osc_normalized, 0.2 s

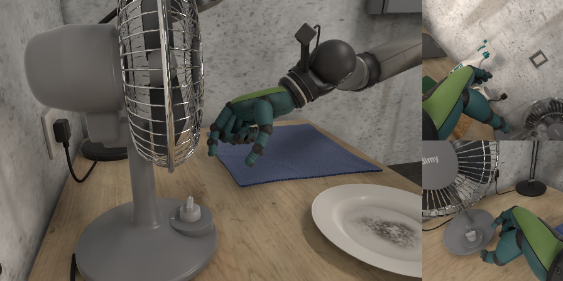R 651 31 117, 34 59 -73, 87 -49 0, 35, tips 15 12 124, 15 81 125, 6 43 73, -10 40 65, -21 38 57. L 461 367 212, 85 -52 4, -52 -85 -7, 96, tips 15 12 123, 21 -106 124, 4 -106 125, -13 -107 122, -28 -104 102. Camera 647 498 325, 7 -93 -37, -100 -7 -1

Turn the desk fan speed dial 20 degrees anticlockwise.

[-0.063, -0.035, 0.033, 0.000, 0.000, 0.000, 0.26, 0.000, 0.000, 0.000, 0.000, 0.000, 0.000, 0.000, 0.000, 0.000, 0.000, 0.000, 0.000, -0.003, 0.002, 0.008, 0.000, 0.000, 0.000, 0.000, 0.000, 0.000, -1.00, 0.000, 0.000, 0.000, 0.000, 0.000, 0.000, 0.000, 0.000, 0.000, 0.000, 0.000, 0.000, 0.000, 0.000, 0.000]
